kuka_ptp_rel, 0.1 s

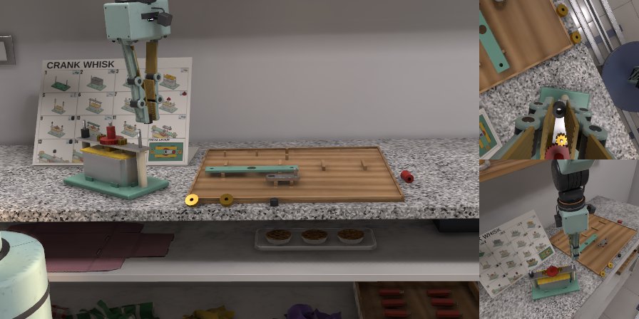R joints 69 11 127 -2 42 97, 209 -486 192, -2 -2 -100, -27 96 -2, 18. Torso joints 49. Base. Camera -1131 209 492, 79 -55 -27, -58 -81 -3

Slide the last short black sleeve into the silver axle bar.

PTP_REL {A1 -0.54, A2 -0.26, A3 0.51, A4 -0.02, A5 -0.28, A6 0.55}
GRIP(0.0)
